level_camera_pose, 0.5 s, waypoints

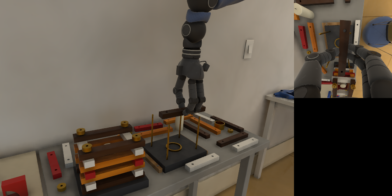R 145 256 694, -1 100 1, 45 2 -89, 20, tips 0 -21 176, 15 22 178, -15 22 178. Base. Camera 456, 1 31 95, 100 -2 0
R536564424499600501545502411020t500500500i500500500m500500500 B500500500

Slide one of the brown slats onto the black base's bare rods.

R535564421499600501553502415005t500517493i500487495m500487495
